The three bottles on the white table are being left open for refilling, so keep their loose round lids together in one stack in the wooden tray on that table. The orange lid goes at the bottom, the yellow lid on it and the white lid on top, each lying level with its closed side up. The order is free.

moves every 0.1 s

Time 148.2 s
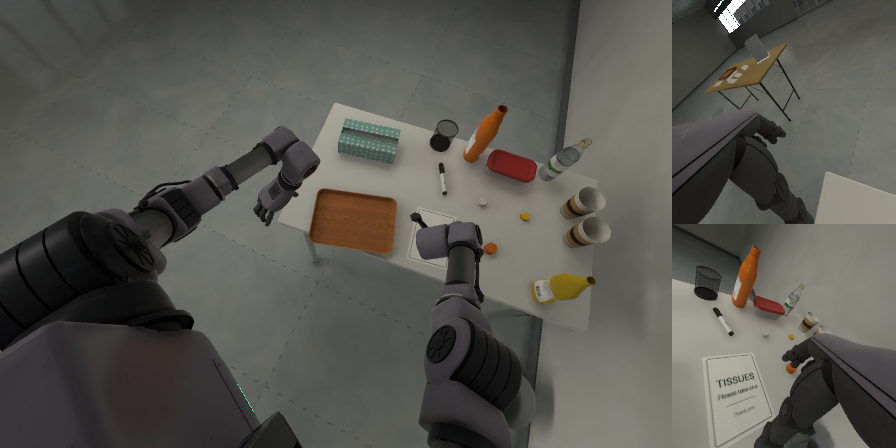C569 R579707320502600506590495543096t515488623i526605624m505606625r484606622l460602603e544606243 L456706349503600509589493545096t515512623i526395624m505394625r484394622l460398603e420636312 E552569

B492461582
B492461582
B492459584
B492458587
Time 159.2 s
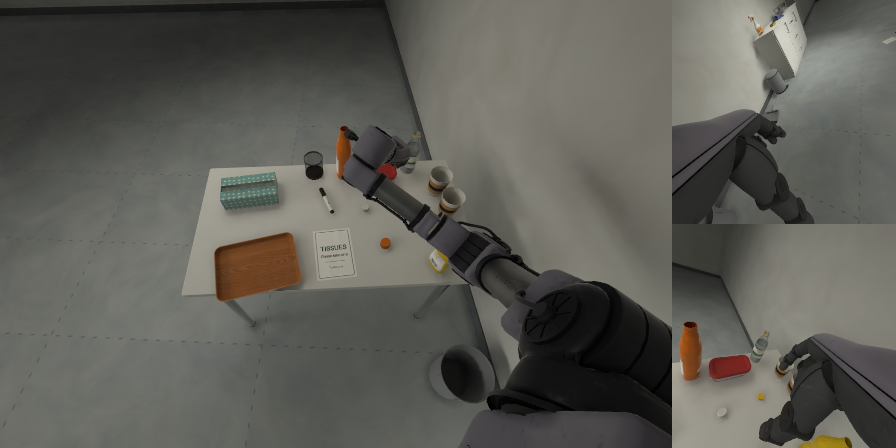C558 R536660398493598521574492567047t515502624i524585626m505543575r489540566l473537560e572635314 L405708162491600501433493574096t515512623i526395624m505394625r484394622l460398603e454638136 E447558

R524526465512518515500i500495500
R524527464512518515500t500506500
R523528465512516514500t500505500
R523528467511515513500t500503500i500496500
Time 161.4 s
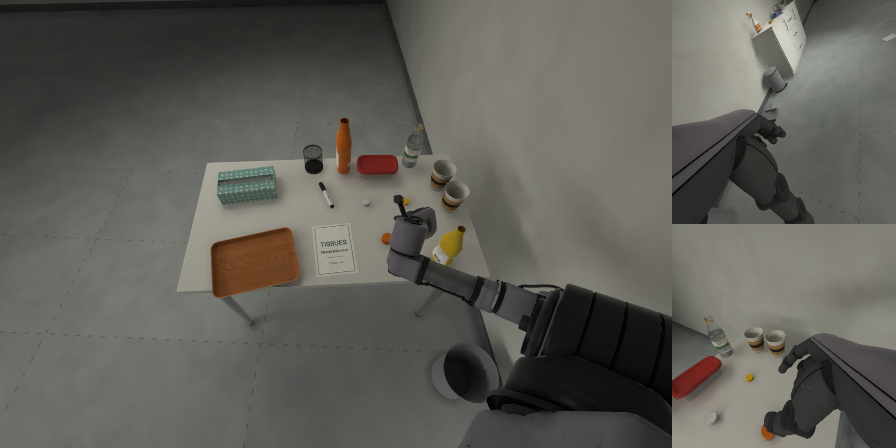C558 R554684371476579557596509528036t515512624i524581625m505543574r489540566l473537560e603639284 L405710162491600501433493574096t515512623i526395624m505394625r484394622l460398603e454639136 E447558

R500521500e500521500 L500521500e500521500
R500519500e501520500 L500519500e500520499
R500521500e500521500 L500521500e500521500
R500521500e499521499 L500521500e500521500
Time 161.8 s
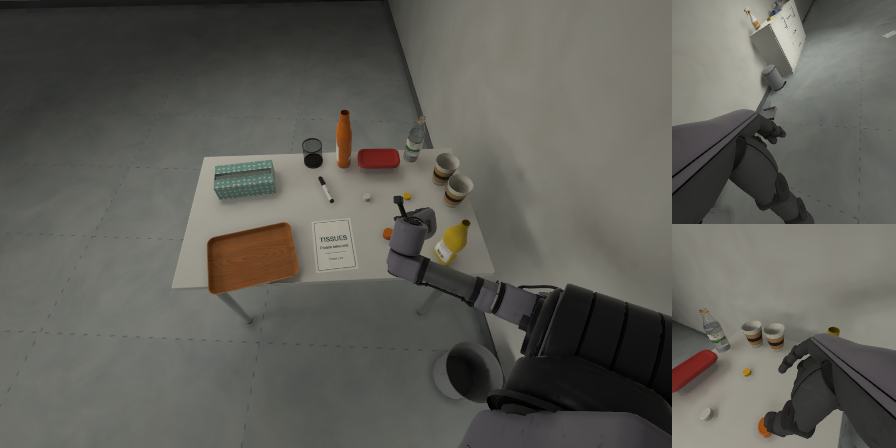C558 R554684371476579557596509528036t515512624i524581625m505543574r489540566l473537560e603639284 L405710162491600500433493574096t515512623i526395624m505394625r484394622l460398603e454639136 E447558

R500521500e500521500 L500520500e500521500
R500520500e500521500 L500520500e500520500
R500520500e500521500 L500521500e500521500
R500520500e500521500 L500520500e500520500
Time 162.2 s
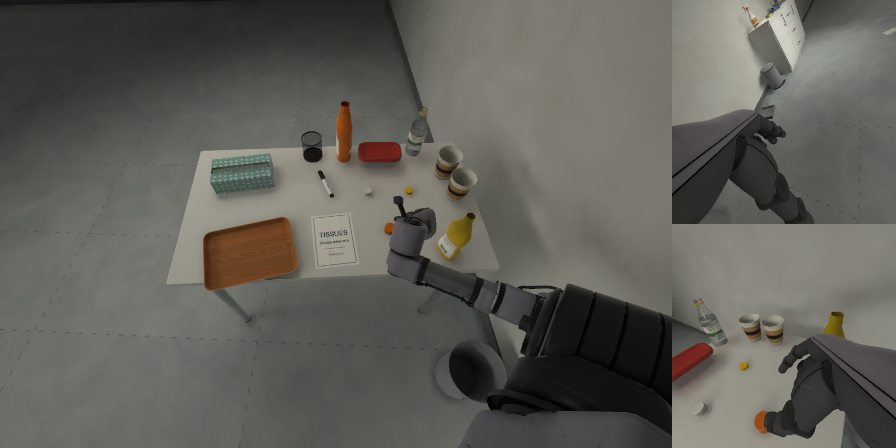C558 R554684371476579557596509528036t515512624i524581625m505543574r489540566l473537560e603639284 L405710162491600500433493574096t515512623i526395624m505394625r484394622l460398603e454639137 E447558

R500520500e500521500 L499519500e500520499
R500520500e500521500 L500520500e500520499
R500521500e500521500 L500521500e500521500
R500521500e500522500 L500522500e500521500
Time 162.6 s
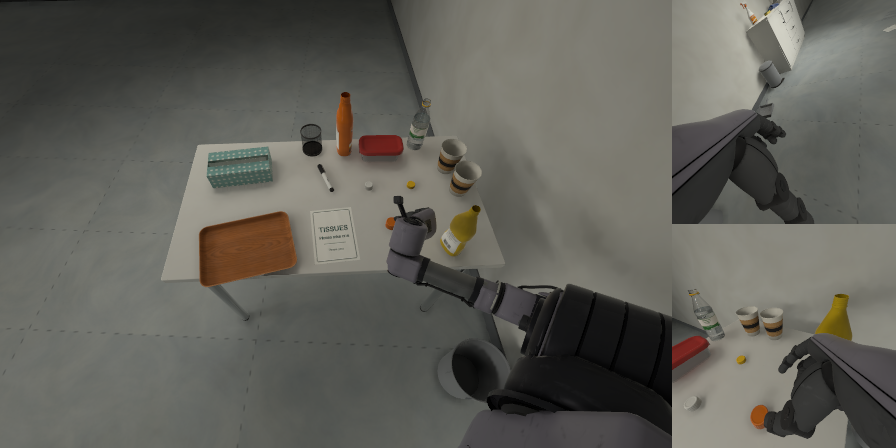C558 R554684371476579557596509528036t515512624i524581625m505543574r489540566l473537560e603639284 L405710162491600501433493574096t515512623i526395624m505394625r484394622l460398603e454639136 E447558

R500521500e500521500 L500521500e500521500
R500520500e500521500 L500520500e500521499
R500521500e500521500 L500521500e500521500
R500520500e500521500 L500520500e500520500
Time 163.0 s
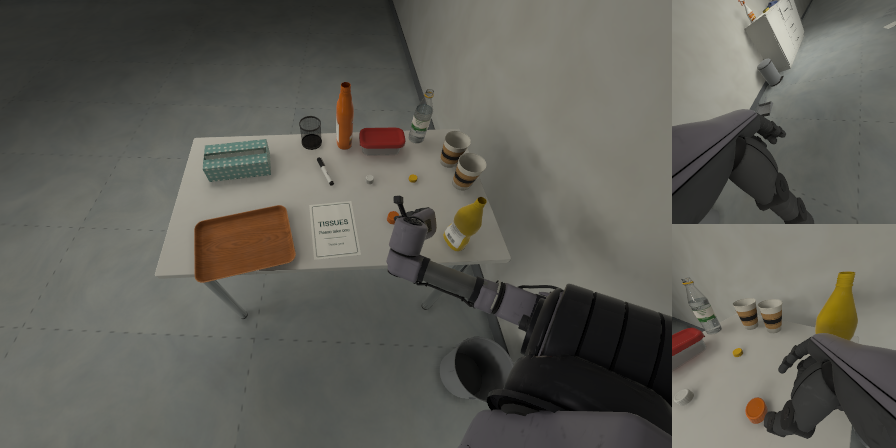C558 R554684371476579557596509528036t515512624i524581625m505543574r489540566l473537560e603639284 L405710162491600500433493574096t515512623i526395624m505394625r484394622l460398603e454639136 E447558

R500520500e500521500 L500520500e500520500
R500518500e501520501 L500518500e500520499
R500516500e502519502 L500516500e499519497
R500510500e502514502 L500510500e499514497
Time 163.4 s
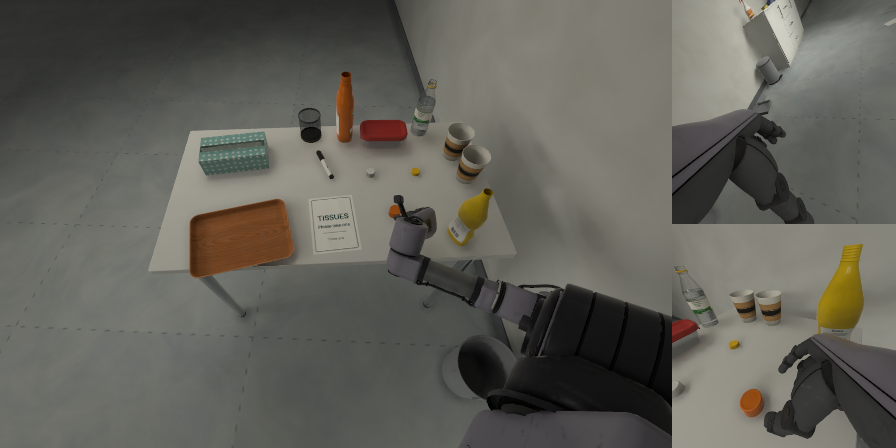C558 R554683371476579557596509528036t515512624i524581625m505543574r489540566l473537560e603639285 L405709162491600500433493574096t515512623i526395624m505394625r484394622l460398603e454638136 E447558

R500505500e501507501 L500506500e500507499
L500502500
hold
hold
R500501500
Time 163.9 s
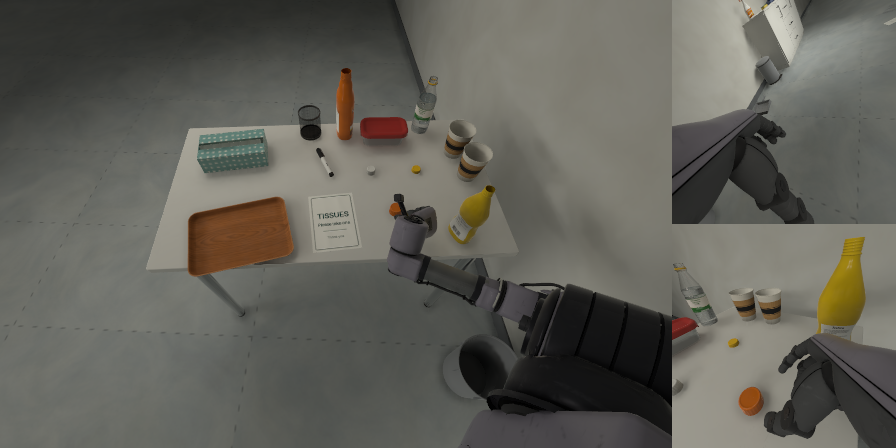C558 R554682371476579557596509528036t515512624i524581625m505543574r489540566l473537560e603638285 L405708162491600500433493574096t515512623i526395624m505394625r484394622l460398603e454638136 E447558

hold
R498504506
R494509516
R491512521
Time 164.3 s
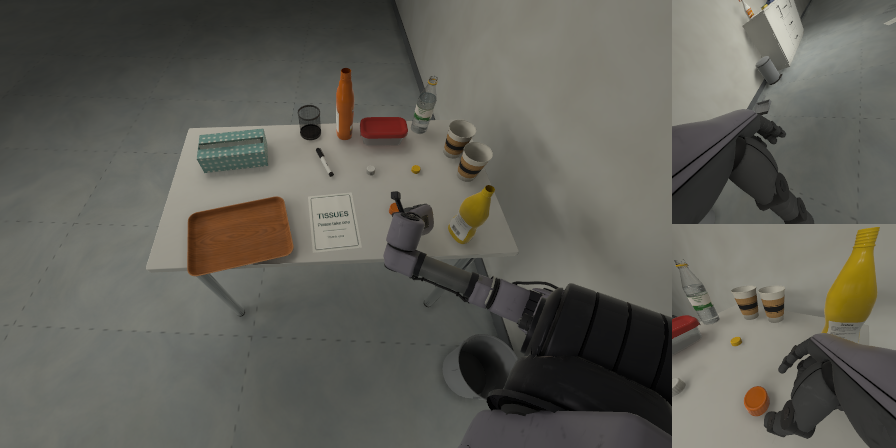C558 R553685376476579557596509528036t515512624i524581625m505543574r489540566l473537560e600640286 L405708162491600500433493574096t515512623i526395624m505394625r484394622l460398603e454638136 E447558

R490514521
R492515517501500500500
R495515513t500501500
R497515508t500505500i499496500
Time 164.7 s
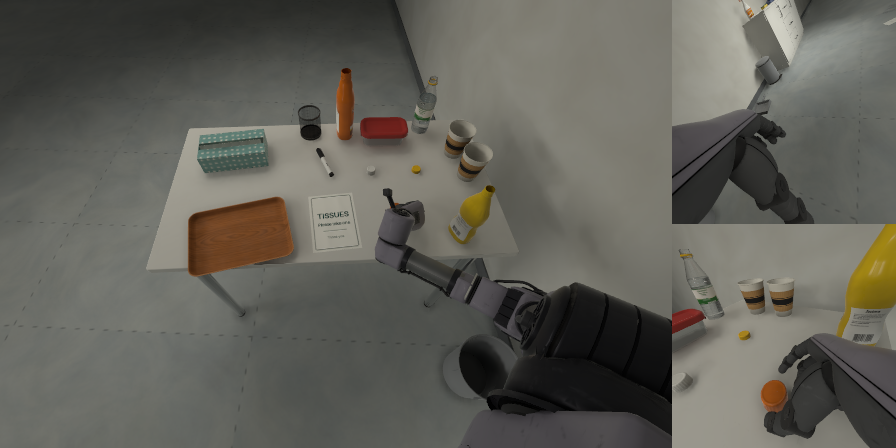C558 R550691382476578558596509528035t515512624i524581625m505543574r489540566l473537560e592644288 L405708162491600500433493574096t515512623i526395624m505394625r484394622l460398603e454638136 E447558

R498515506t500506500i499495500
R498512504
Rt500503500i499495500
Rt500503500i499496500
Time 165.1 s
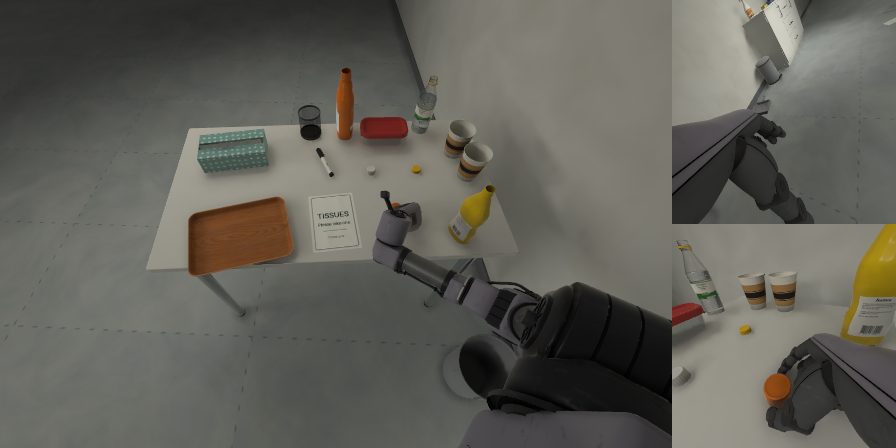C558 R549695384476578558596509528027t515518624i523575625m505543574r489540566l473537560e588645288 L405708162491600500433493574096t515512623i526395624m505394625r484394622l460398603e454638136 E447558

Rt500503500i499496500
Rt500503500i499496500
Rt500503500i499496500
Rt500504500i499496500
Rt501502500i500498500
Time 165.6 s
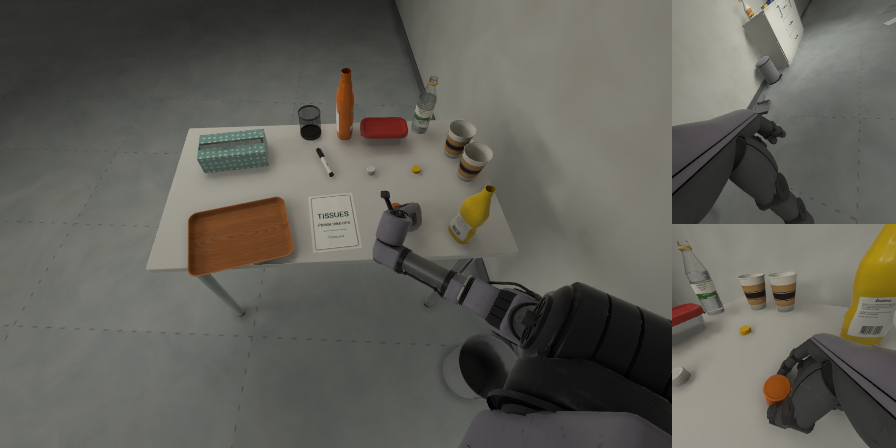C558 R549695384476578558596509528022t515520624i523571626m505543574r489540566l473537560e588645288 L405708162491600500433493574096t515512623i526395624m505394625r484394622l460398603e454638136 E447558

Rt501506499i500494499m500500498r500500498l500500498
R501492497t501510498i499490497m500500497r500500497
R503480492t501511498i499489497m500500497l500500497
R499470490500498500500t501512498i499488497m500500497r500500497
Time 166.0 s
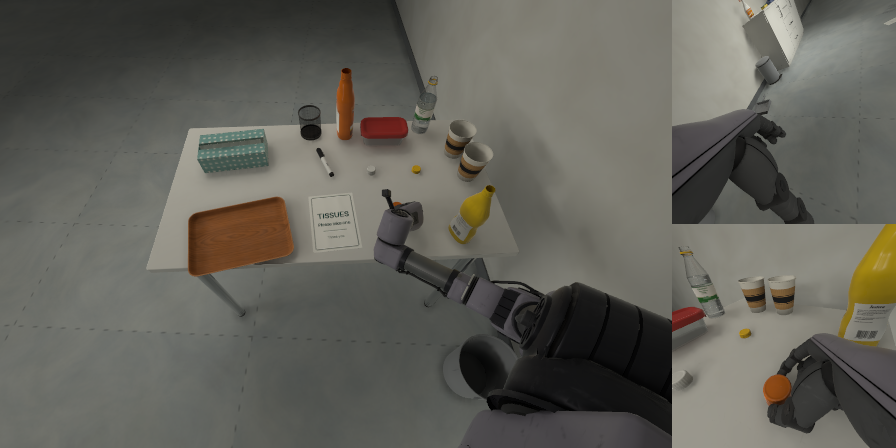C558 R549690382476578558596509528020t514521624i522569625m505543572r489540564l473538558e591644288 L405708162491600501433493574096t515512623i526395624m505394625r484394622l460398603e454638136 E447558

R490466489500494500500m500500497r500500497l500500498
R475469491500488500500m500500497l500500498
R461475493499483500500m500500497r500500497l500500498
R452481495499480500500
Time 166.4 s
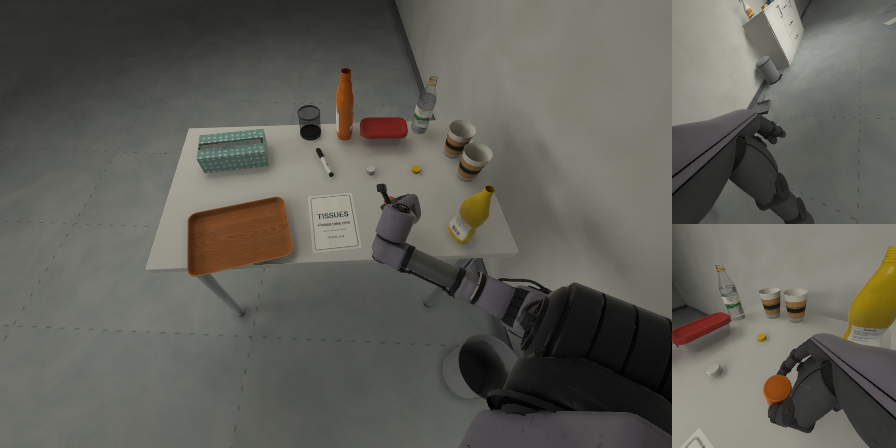C558 R539677378467578553590509543020t514521624i522569625m505544568r489540560l473538555e593643288 L405708162491600500433493574096t515512623i526395624m505394625r484394622l460398603e454638136 E447558

R449485496500481501500m500500497r500501497l500501498
R448489497501480501500
R448492497500478500500m500500497r500501498l500501498
R447495496500476500500
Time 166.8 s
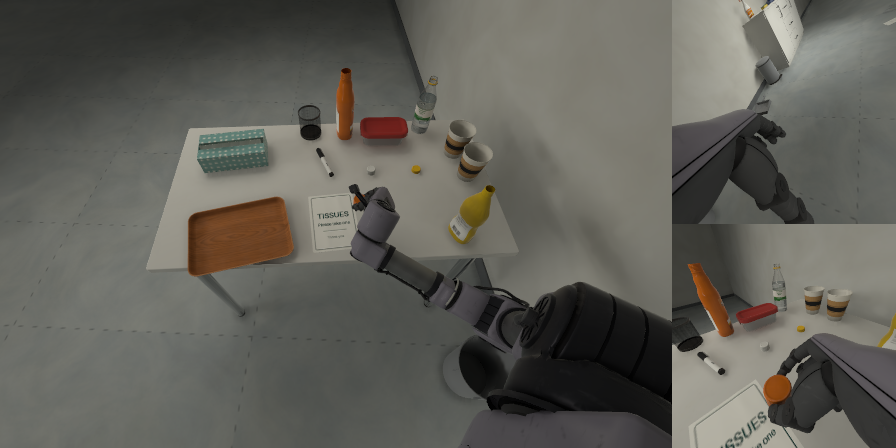C558 R516672376453579540572509568020t514521624i522569625m505544565r488541557l473538553e580649285 L405708162491600500433493574096t515512623i526395624m505394625r484394622l460398603e454638136 E447558

R447496497500475501500
R447498497500475501500m500501498r500501499l500501499
R447500497500475501500
R447502497500475500500
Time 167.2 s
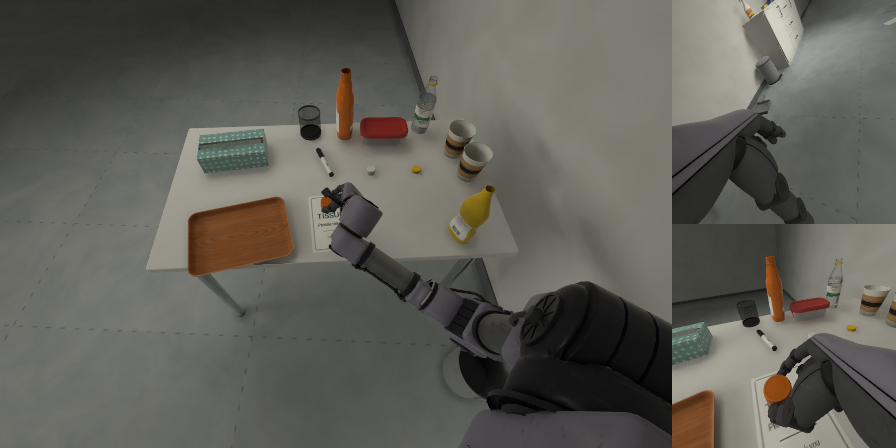C558 R493671374441578520543509590021t514521624i522569625m505544563r488542556l472539552e567651285 L405708162491600500433493574096t515512623i526395624m505394625r484394622l460398603e454638136 E447558

R446503497500474500500
R445505497500474501500
R447507498500476501500
R448510497500478500500
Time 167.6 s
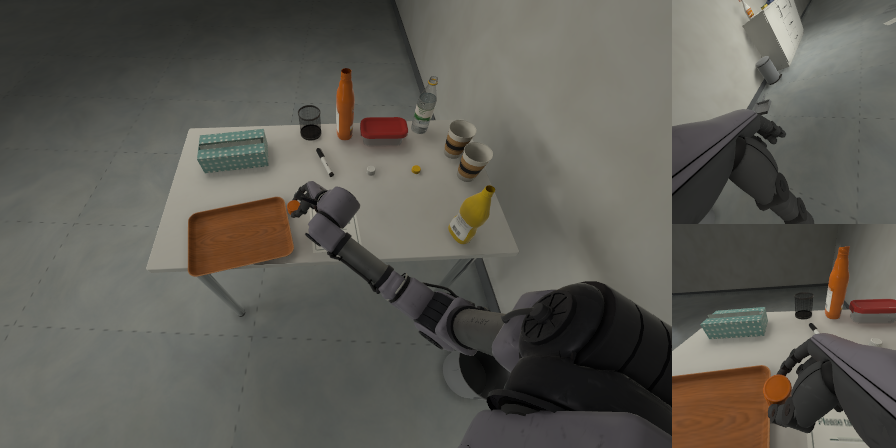C558 R470673372438578498507509599021t514521624i522569625m505545562r488542556l472540552e552650288 L405708162491600500433493574096t515512623i526395624m505394625r484394622l460398603e454638136 E447558

R447512497499480500500
R449514497499482500500
R451516497500482500500
R460515497500484500500
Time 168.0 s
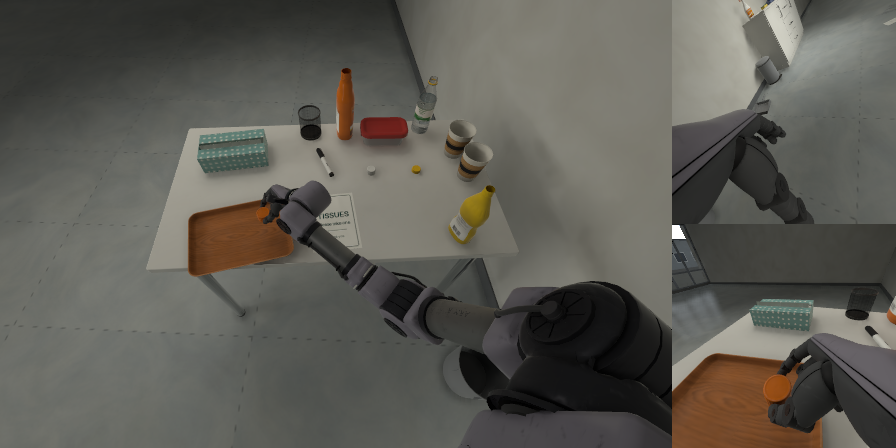C558 R447679370441578480478509597021t514521624i522569625m505545562r488542556l472540552e535645293 L405708162491600500433493574096t515512623i526395624m505394625r484394622l460398603e454638136 E447558

R470512498500488500500
R484508499499493500500
R494505500
R500502500t503512498r500501500l500501499
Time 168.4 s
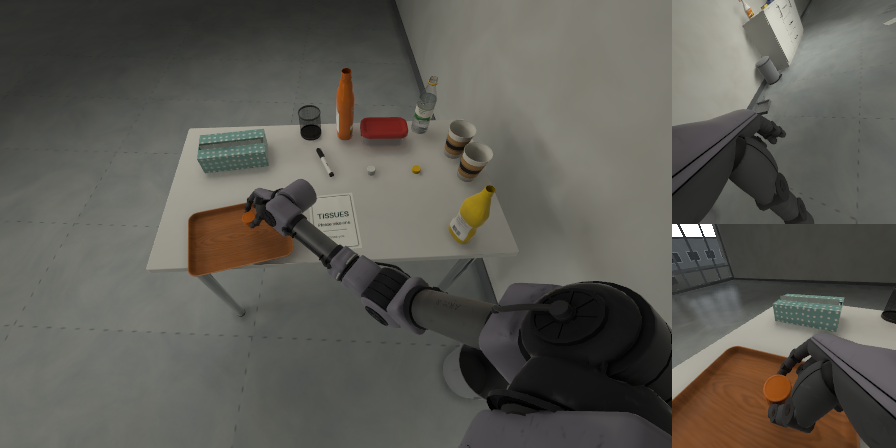C558 R439682369444578472466509594021t514521624i522569625m505545562r488542556l472540552e527641296 L405708162491600500433493574096t515512623i526395624m505394625r484394622l460398603e454638136 E447558

hold
hold
hold
R491508496
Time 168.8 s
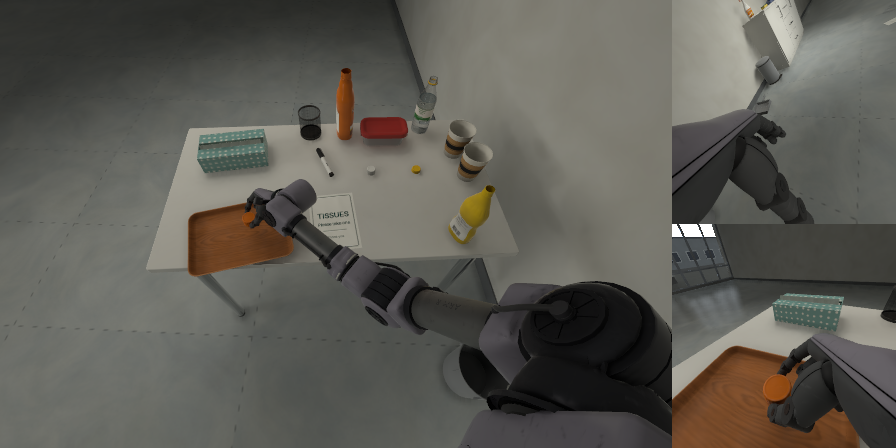C558 R439682369444578472467509594021t515521624i522569625m505545562r488543556l472540551e527641296 L405708162491600501433493574096t515512623i526395624m505394625r484394622l460398603e454638136 E447558

R482515492
R478517491
R481516492
R487513495501500500500
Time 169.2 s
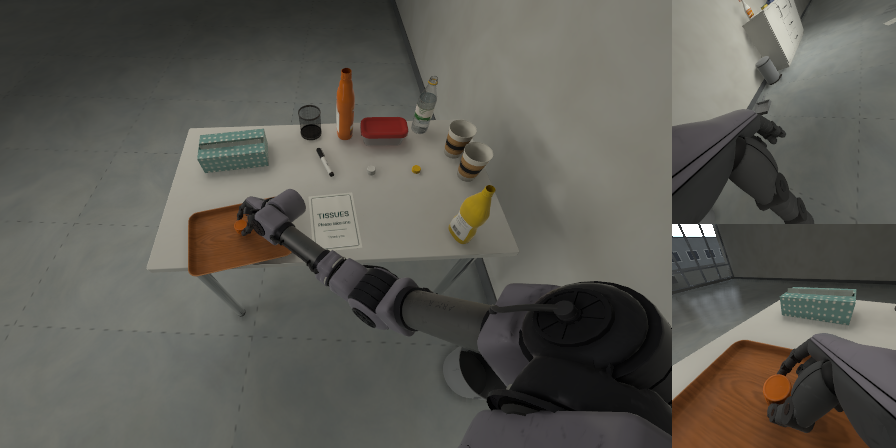C558 R431689365444578472467510594021t515521624i522569625m505545562r488543556l472540551e520638295 L405708162491600500433493574096t515512623i526395624m505394625r484394622l460398603e454638136 E447558

R493512497
R498511499
R500510500t501509498i499492498
R500506500t501503500i500497500
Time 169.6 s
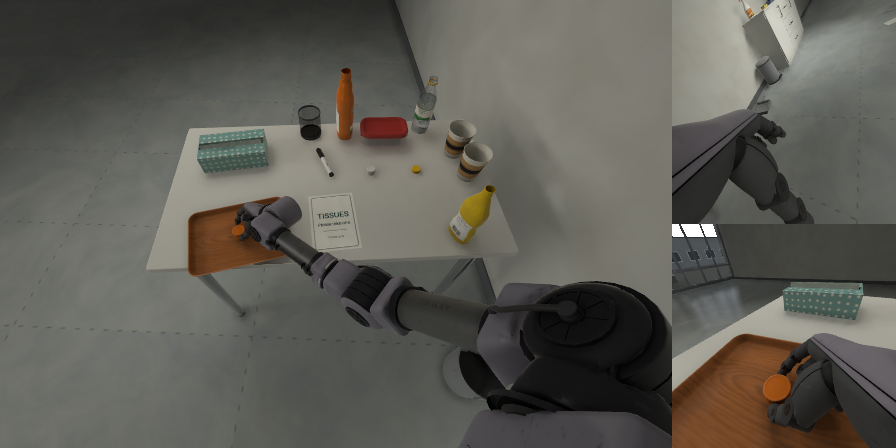C558 R429694364444578472467509594021t515521624i522569625m505545562r488543556l472540551e517637295 L405708162491600500433493574096t515512623i526395624m505394625r484394622l460398603e454638136 E447558

Rt500499500i500501500
hold
Rt500499500i500501500
Rt500499500i500501500
Rt500497500i500503500
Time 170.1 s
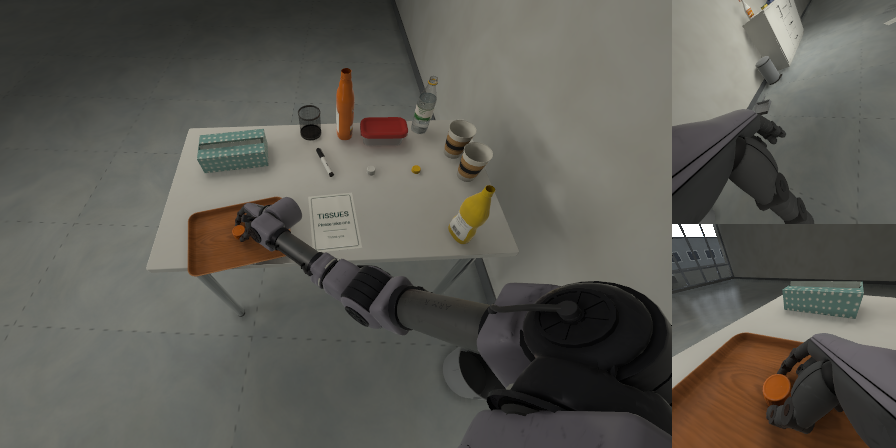C558 R429694364444578473467509594024t515519624i523572626m505545562r488543556l472540551e517637295 L405708162491600500433493574096t515512623i526395624m505394625r484394622l460398603e454638136 E447558

Rt500494500i501507500m500499503r500499503l500499502
Rt500495500m500499507r500498506l501498505
R500500500m500498507r500497507l501498506
Rm500499507r500498506l500498506
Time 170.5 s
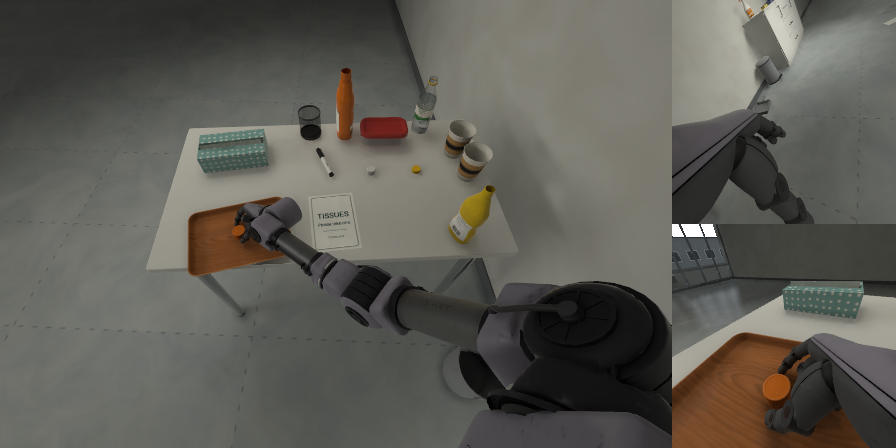C558 R429694364444578473467509594031t515514624i523578626m505543569r489541562l473538556e517637295 L405708162491600501433493574096t515512623i526395624m505394625r484394622l460398603e454638136 E447558

Ri500501500m500500505r500499504
Rm500501504
Rr500500502l500500501
Rr500500501l500500501
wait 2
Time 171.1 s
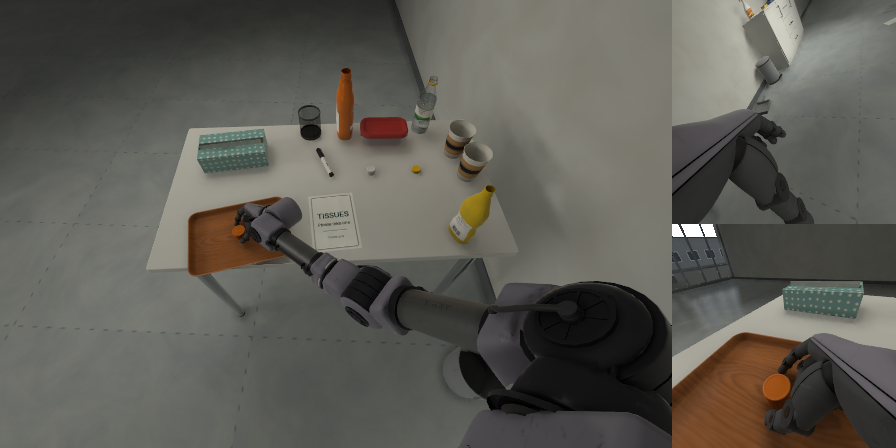C558 R429694364444578473467509594033t515514624i523579626m505543574r489540566l473537559e517637295 L405708162491600500433493574096t515512623i526395624m505394625r484394622l460398603e454638136 E447558

R504487502
R510474505t500502500i500499500
R520469509500502500500t501504500i500496500
R529472511500505500500t500501500i500499500
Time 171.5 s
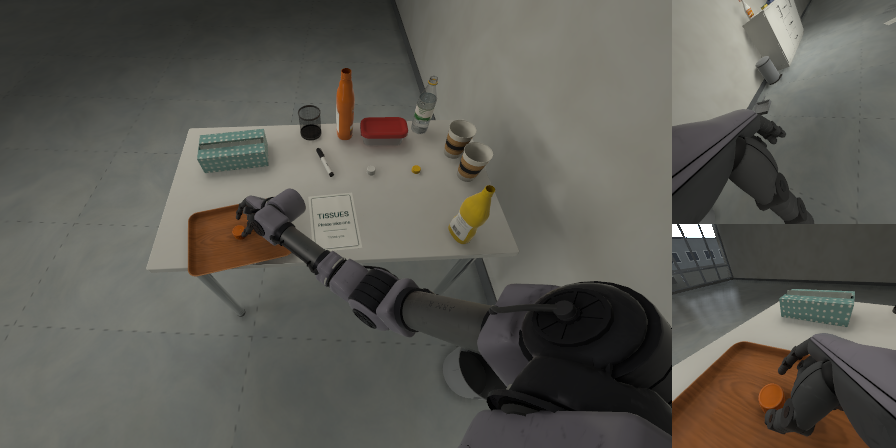C558 R432687366444578473467509594032t515514624i523578626m505543574r489540566l473537559e522640295 L405708162491600501433493574096t515512623i526395624m505394625r484394622l460398603e454638136 E447558

R540479512500511500500
R548487514500516500500t500499500i500501500
R551492515500517501500
R552494516500517501500
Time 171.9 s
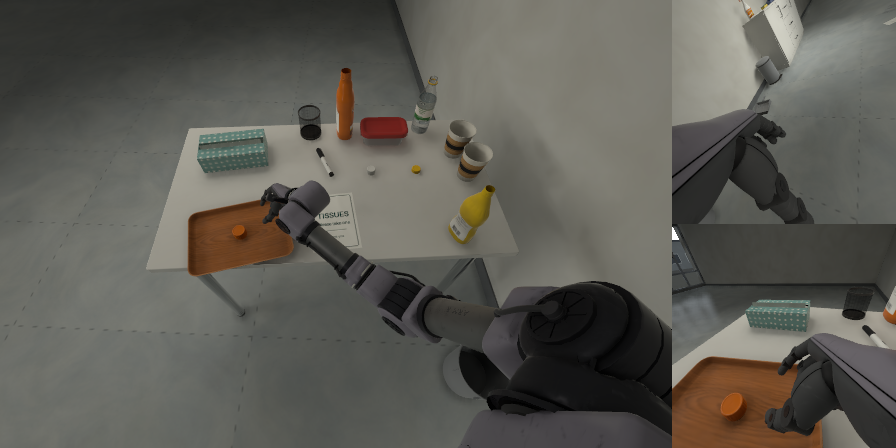C558 R452678373439578486488508599030t515515624i523577626m505543574r489540566l473537559e538646293 L405708162491600501433493574096t515512623i526395624m505394625r484394622l460398603e454638136 E447558

R552495516500515500500
R552496516500514500500
R552498516500516501500
R551499516500519501500
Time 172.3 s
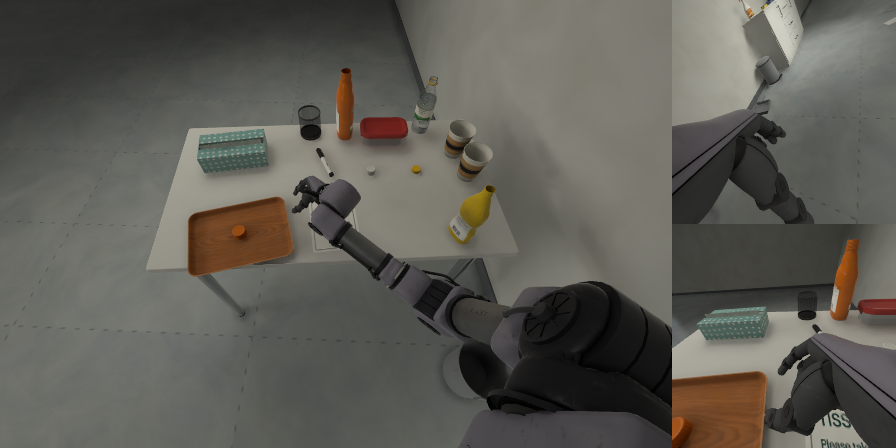C558 R475676380437577501511508599030t515515624i523577626m505543574r489540566l473537559e556649294 L405708162491600501433493574096t515512623i526395624m505394625r484394622l460398603e454638136 E447558

R551499515500520500500
R551500515500520500500
R551501516500520500500
R551501516500520500500
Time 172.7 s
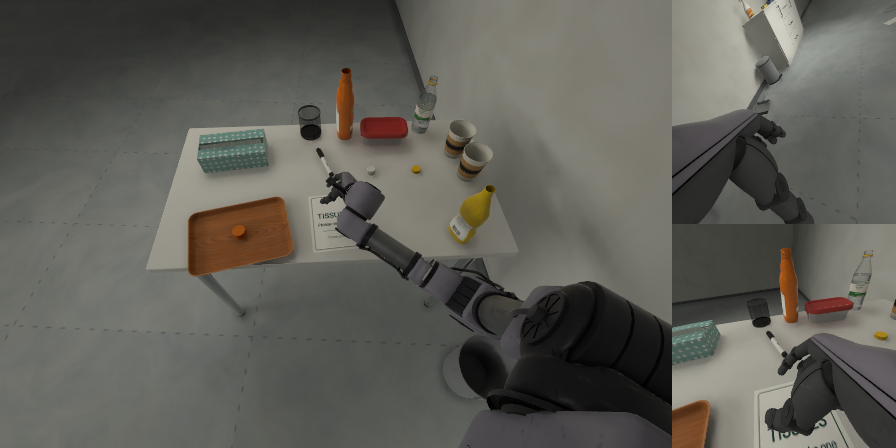C558 R497676388439577519540509591030t515515624i523577626m505543574r489540566l473537559e572647295 L405708162491600501433493574096t515512623i526395624m505394625r484394622l460398603e454638136 E447558

R551501516500519500500
R551501516500519501500
R551502516500520501500
R550503516501521500500
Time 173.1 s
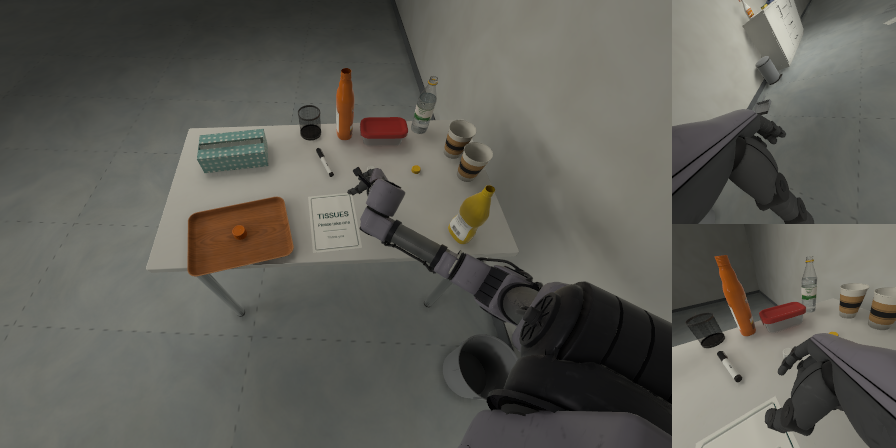C558 R517677394445577534561509579030t515515624i523577626m505543574r489540566l473537559e585641299 L405708162491600501433493574096t515512623i526395624m505394625r484394622l460398603e454638136 E447558

R550503516500522500500
R549504516500520500500
R551505517500518500500
R551506516500515500500
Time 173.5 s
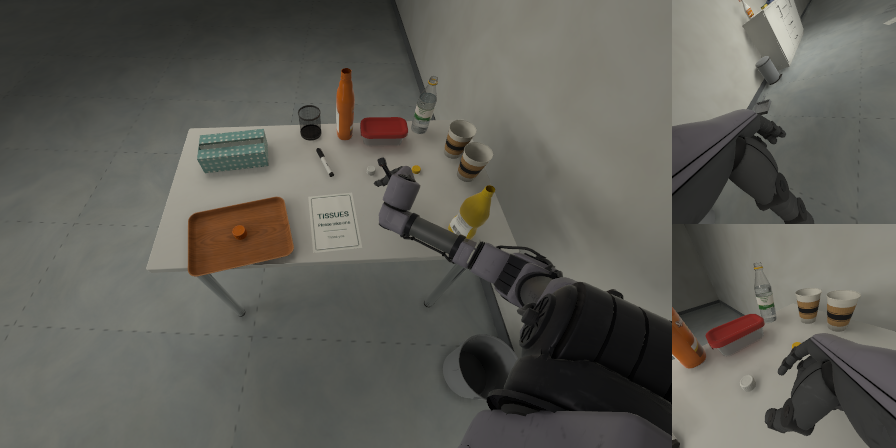C558 R542678403459576550583509554030t515515624i523577626m505543574r489540566l473537559e594635303 L405708162491600501433493574096t515512623i526395624m505394625r484394622l460398603e454638136 E447558

R551506516500515500500
R551507516500515500500
R548508516500515500500
R544508515500515500500
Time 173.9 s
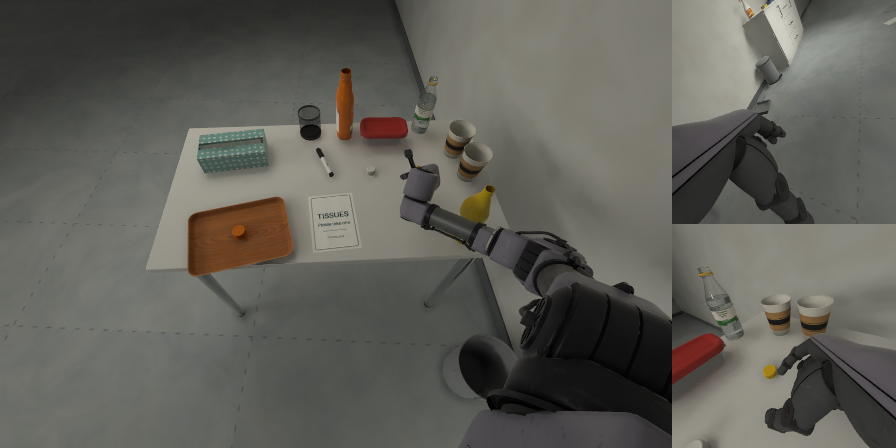C558 R564681411470576558593510535030t515515624i523577626m505543574r489540566l473537559e600628307 L405708162491600501433493574096t515512623i526395624m505394625r484394622l460398603e454638136 E447558

R534506511500513499500
R525504508500509499500
R512502504500505500500
hold
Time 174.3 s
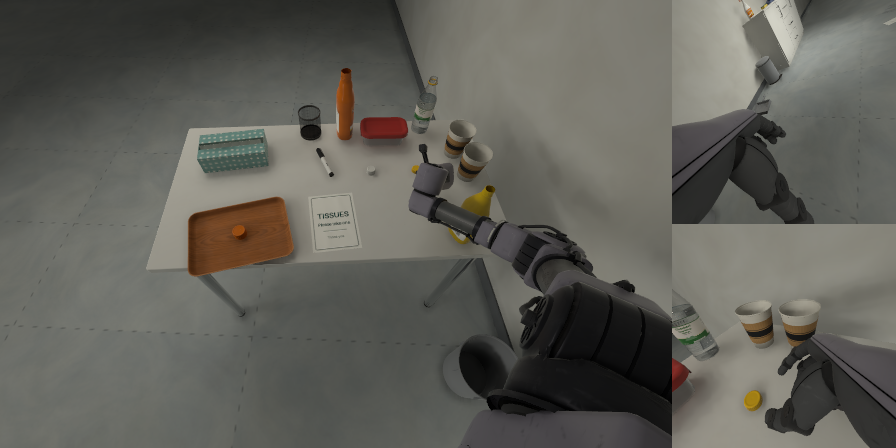C558 R576683414479576562597510521030t515515624i523577626m505543574r489540566l473537559e599627310 L405708162491600501433493574096t515512623i526395624m505394625r484394622l460398603e454638136 E447558

hold
hold
hold
hold
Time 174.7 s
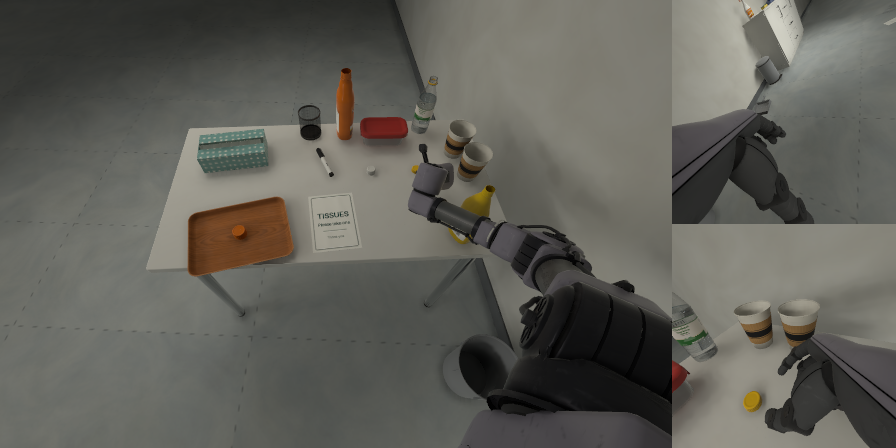C558 R576683414479576562597510521030t515515624i523577626m505543574r489540566l473537559e599627309 L405708162491600500433493574096t515512623i526395624m505394625r484394622l460398603e454638136 E447558

R497506508
R494512516
R491516521
R492517522
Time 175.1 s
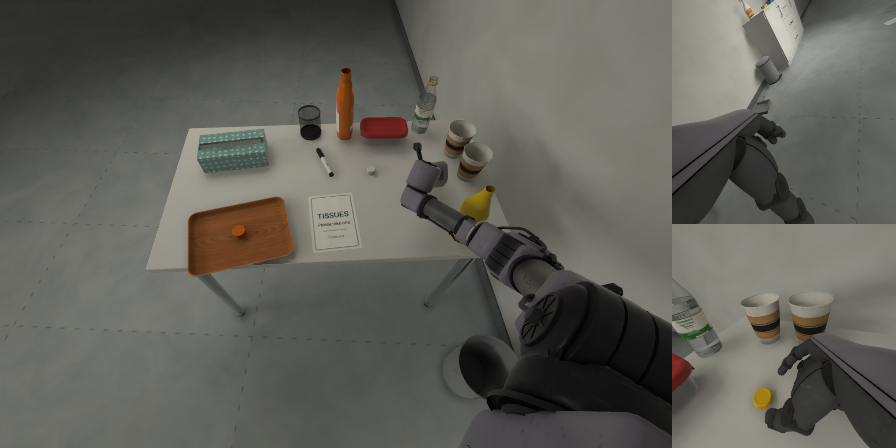C558 R574689421479576561597510521030t515515624i523577626m505543574r489540566l473537559e589631311 L405708162491600500433493574096t515512623i526395624m505394625r484394622l460398603e454638136 E447558

R494515517501499499500
R495513512t500502500i500498500
R496513509500500500500t500505500i500495500
R497512507
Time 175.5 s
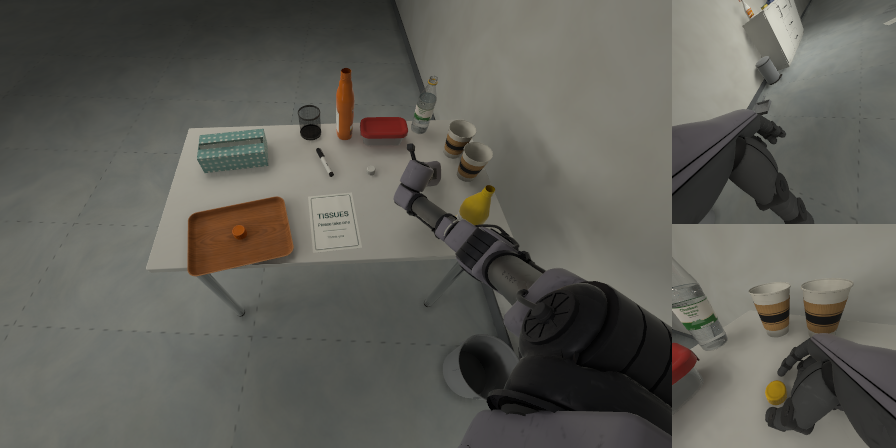C558 R572694426479576562597509522028t515517624i523576626m505543574r489540566l473537559e576633315 L405708162491600500433493574096t515512623i526395624m505394625r484394622l460398603e454638136 E447558

R498507504t500505500i500495500
Rt500504500i500495500
Rt500504500i500495500
Rt500504500i500495500
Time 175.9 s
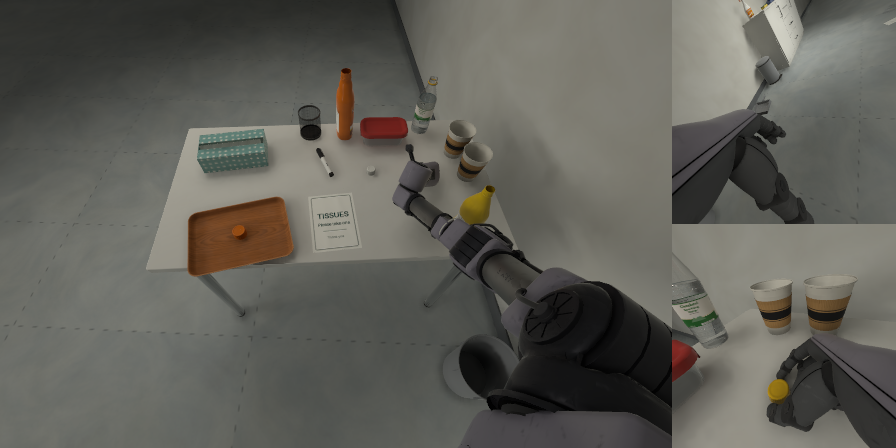C558 R571696427479576562597509522020t516521625i522569626m505543574r489540566l473537559e572633316 L405708162491600500433493574096t515512623i526395624m505394625r484394622l460398603e454638136 E447558

Rt499505500i499495500
Rt499505500i499495500
Rt499502500i500499500
Rt500506498i500495498m500500499r500500499l500500499
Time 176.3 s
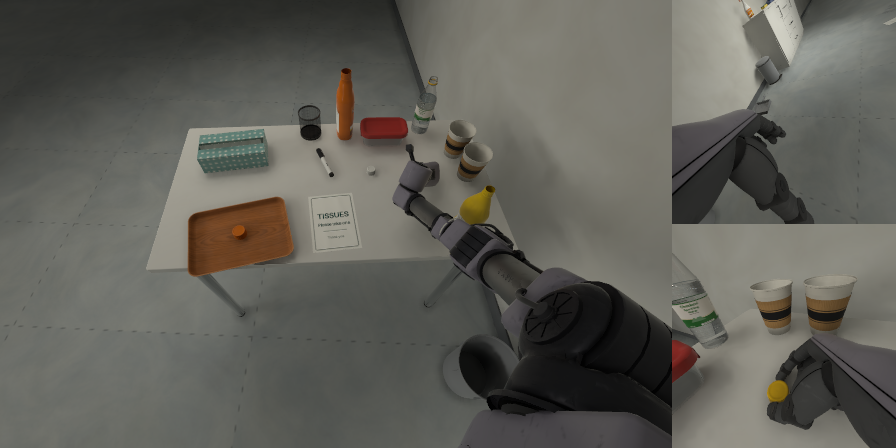C558 R571696427479576562597509522017t516523625i522566626m505543574r489540566l473537559e573633316 L405708162491600501433493574096t515512623i526395624m505394625r484394622l460398603e454638136 E447558

R501499499t500511497i499491497m500500497r500500497l500500497
R502488495t500513497i499489497
R502475491t501508498i500493498m500500497r500500497
R495468486500497500500t502506499i500494498m500500497r500500497l500500498
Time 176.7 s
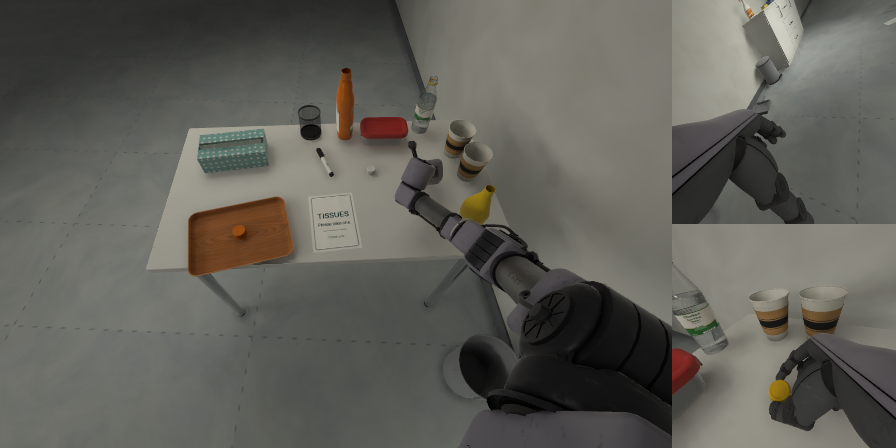C558 R572689424479576562597509522015t514525624i522565625m505544570r489540562l473537557e580633314 L405708162491600501433493574096t515512623i526395624m505394625r484394622l460398603e454638136 E447558

R484468482500493500500t502507499i499493498m500500497l500500498
R468476480500487500500t502508499i499492498m500500497r500500497l500500498
R456484480500483500500t502510498i499491497m500500497r500501497l500500498
R451490480500483500500t502511498i499489497m500500497l500501498
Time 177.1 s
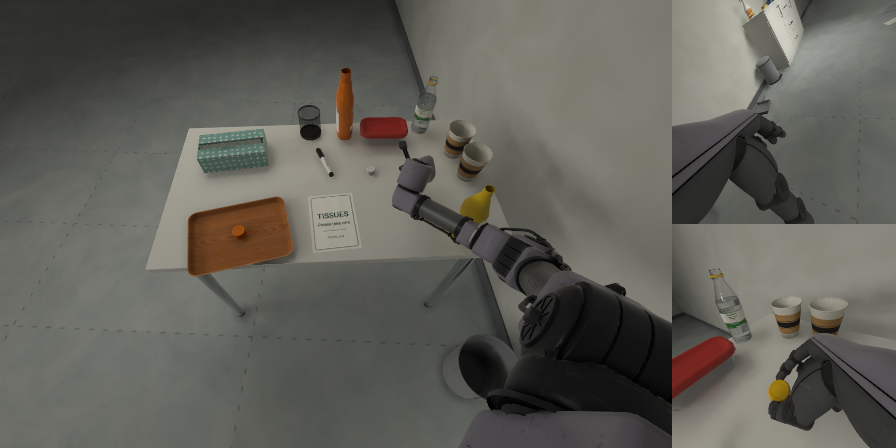C558 R557679416468576557591508540015t515524624i522565625m505544567r488541559l473538554e592631310 L405708162491600500433493574096t515512623i526395624m505394625r484394622l460398603e454638136 E447558

R451492480499483501500m500500497r500501498l500501498
R450493480499484501500t502509498i499492498m500500497r500501498l500501498
R451494481500484500500t502510498i499490498m500501498
R450495481500482500500t502509498i499491498r500501499l500501499
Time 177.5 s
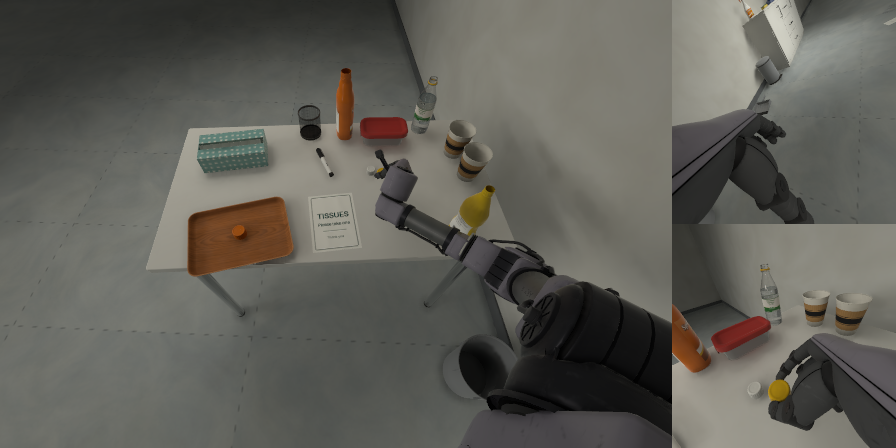C558 R535677407455576547579509561015t515525624i522565626m505544563r488542557l473539552e589636306 L405708162491600500433493574096t515512623i526395624m505394625r484394622l460398603e454638136 E447558

R449496481500479501500t502507499i499492498m500501499r500501499
R451497481500478501500t502506499i499493498m500501500l500501500
R451497481500479500500t502508498i499492497l500501500
R450498480500480500500t501509498i499491497
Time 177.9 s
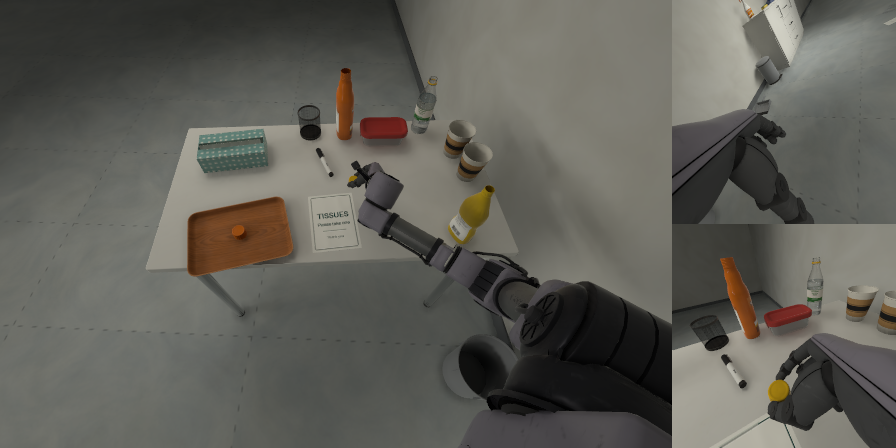C558 R513675398443576531556509582016t515524624i522565625m505545563r488543556l472540551e582641301 L405708162491600500433493574096t515512623i526395624m505394625r484394622l460398603e454638136 E447558

R450499481500481501500t501506499i499495499
R450499481500480501500t501505499i499496499m500499501r500500501
R451499482500479500500m500499502r500499502l500499501
R451500482500478500500t502506499i500494498
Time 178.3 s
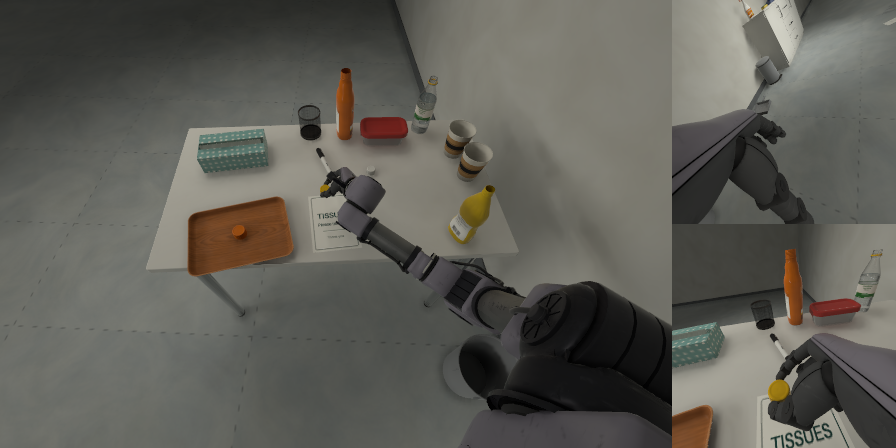C558 R491675389437576513530509595016t515524624i522566625m505544564r488542557l472540552e570646298 L405708162491600500433493574096t515512623i526395624m505394625r484394622l460398603e454638136 E447558

R450501482500478500500t501508499i499492498
R449502481499480500500t501509499m500500499r500501499l500501500
R449502480499483500500t501510498i499491497l500501499
R449503480500485500500t502511498i499489497m500501498
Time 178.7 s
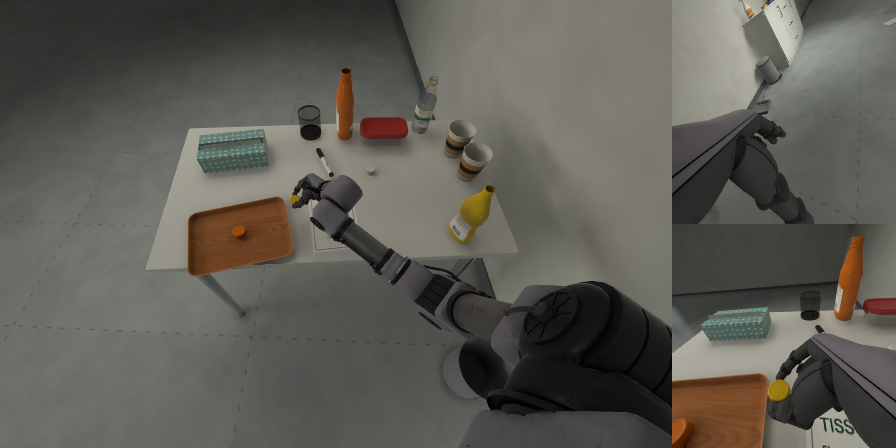C558 R469676380436576494502510600015t515524624i522565625m505544564r488543557l472540552e555648296 L405708162491600500433493574096t515512623i526395624m505394625r484394622l460398603e454638136 E447558

R449505480500485500500t502509498i499491498r500500499
R451505481500484500500t502508498i499493498
R455505484500485500500t502506498i499494498
R465504487500488500500t502508498i499492497
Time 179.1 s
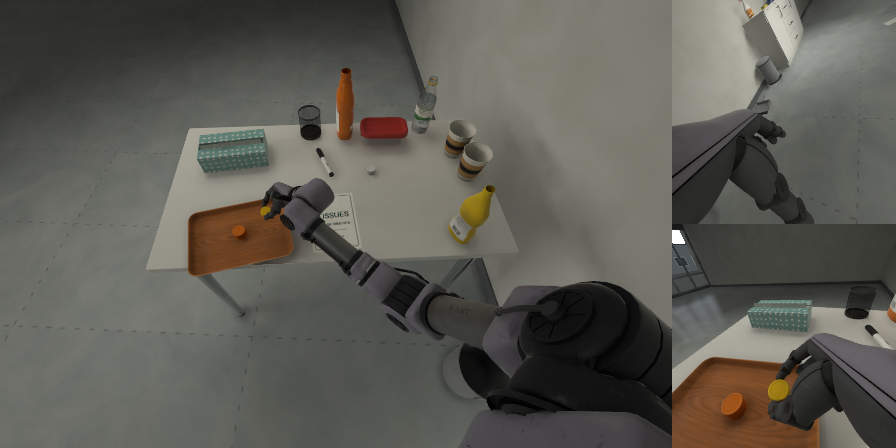C558 R449678372439576480480510597016t516524624i522565625m505545563r488543556l472540551e538646294 L405708162491600500433493574096t515512623i526395624m505394625r484394622l460398603e454638136 E447558

R476503491500491500500t502509498i499491497
R489502495t501510498i499490497
Rt501507499i499494499
R501500500500500500500t501504499i500496499m500499501r500500501
